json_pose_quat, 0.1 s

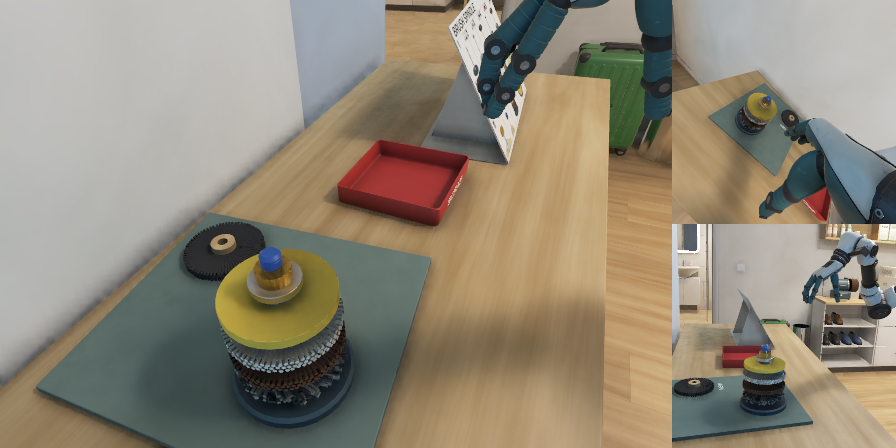R 465 -356 1108, 0 0 -100, 100 0 0, 96, tips 15 -12 123, 21 106 124, 4 106 125, -13 107 122, -28 104 102. Base. Camera 570 -9 1250, 20 -76 -62, -98 -21 -6
{"arm": {"position": [0.465, -0.356, 1.108], "rotation": [0.001, -0.708, -0.707, -0.001], "gripper": 0.096, "thumb": [0.015, -0.012, 0.123], "index": [0.021, 0.106, 0.124], "middle": [0.004, 0.106, 0.125], "ring": [-0.013, 0.107, 0.122], "little": [-0.028, 0.104, 0.102]}, "base": [0.000, 0.000, 0.000]}

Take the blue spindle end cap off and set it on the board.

{"arm": {"position": [0.463, -0.355, 1.110]}, "base": [0.002, -0.002, 0.007]}
